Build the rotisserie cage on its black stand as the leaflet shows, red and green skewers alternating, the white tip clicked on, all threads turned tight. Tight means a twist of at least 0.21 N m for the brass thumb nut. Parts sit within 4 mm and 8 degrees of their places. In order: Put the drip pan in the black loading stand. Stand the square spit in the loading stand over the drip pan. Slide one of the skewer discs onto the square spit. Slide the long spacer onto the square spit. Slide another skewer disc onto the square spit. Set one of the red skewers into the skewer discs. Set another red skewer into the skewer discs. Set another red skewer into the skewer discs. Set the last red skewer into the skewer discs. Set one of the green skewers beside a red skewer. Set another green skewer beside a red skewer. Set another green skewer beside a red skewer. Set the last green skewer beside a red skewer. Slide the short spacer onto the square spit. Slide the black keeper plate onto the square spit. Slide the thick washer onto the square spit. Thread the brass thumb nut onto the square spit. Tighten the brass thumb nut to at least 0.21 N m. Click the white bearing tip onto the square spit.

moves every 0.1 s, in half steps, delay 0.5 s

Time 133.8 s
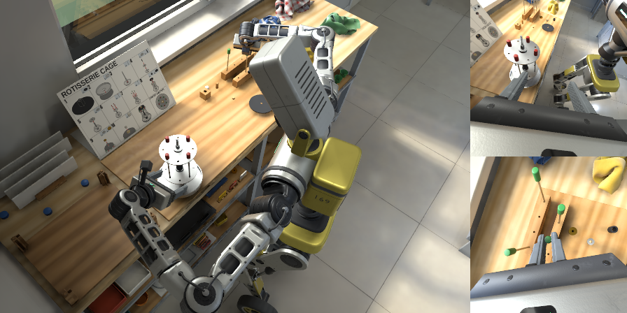C555 R530779591509586550599500483013e594721544 L470743399543557570585500448080e496721309

R487408476498490502500
R480408459500484500500
R471408449500480500500
R470408445500478500500
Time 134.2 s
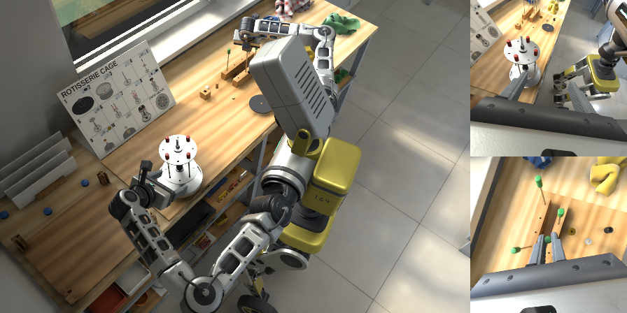C555 R530770591509586550599499483013e594720544 L470743399543557570585500448080e496721309

R470408443500478498500
R470408443500478498500
R468408445500478500500
R470410445500478500500
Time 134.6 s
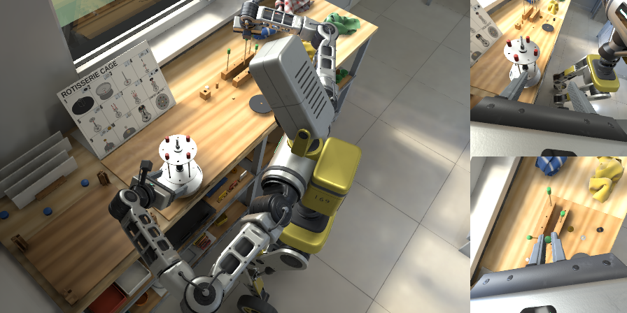C555 R525749583502587550600501495013e594715543 L470743399543557570585500448080e496721309

R470412441500478500500e474450485
R467414437500476500500e474448481
R461422430500476500500e471444475
R457436421500476500500e472444471
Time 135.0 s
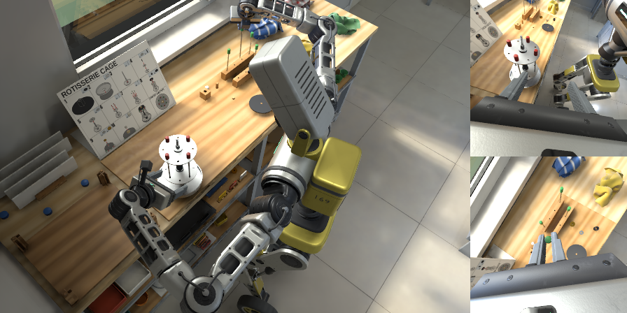C555 R519729570494587550599500512013e589708541 L470743399543557570585500448080e496721309

R454452411500476500500e472450471
R452468406500476500500e473452467
R450484402500476500500e471458467
R449494400500476500500e464468473
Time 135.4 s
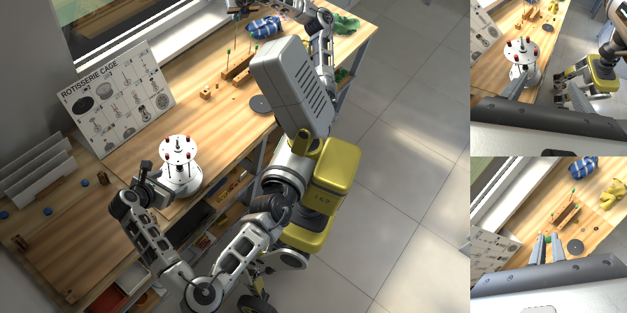C555 R513712559486587548596500527013e585700539 L470743399543557570585500448080e496721309

R449498398498476500500e458474474
R449502400498478500500e455476470
R449502400500478500500e452478467
R449500398500478500500e450480463
